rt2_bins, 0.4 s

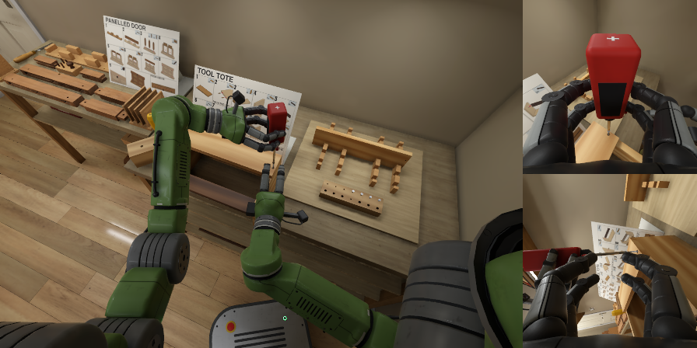R 449 -91 1023, 95 -25 -19, -18 4 -98, 34, tips 19 -25 147, 18 25 146, -18 25 147, -18 -25 147. L 535 -108 1103, 0 -94 -33, -100 0 1, 35, tips 19 25 146, 18 -25 145, -18 -25 145, -18 26 146. Base. Camera 103 -11 1560, 55 -7 -83, -13 -99 0

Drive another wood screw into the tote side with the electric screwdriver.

0 169 179 93 126 122 153 186 128 128 128 128 128 128 128 128 128 128 128 128 128 128 128 128 128 128 215 128 128 128 128 128 128 128 128 128 128 128 128 128 128 128
